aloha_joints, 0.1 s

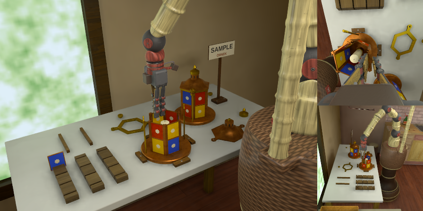R joints -28 11 39 95 0 34 -61, 488 240 927, 1 0 -100, 100 -2 1, 14. Torso joints 257. Base. Camera -402 743 1444, 78 -45 -43, -52 -86 -5
[-0.485, 0.184, 0.679, 1.667, -0.008, 0.599, -1.063, 0.11, 0.257, 0.000, 0.000, 0.000]

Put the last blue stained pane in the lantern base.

[-0.485, 0.167, 0.669, 1.673, -0.009, 0.620, -1.063, 0.11, 0.257, 0.000, 0.000, 0.000]
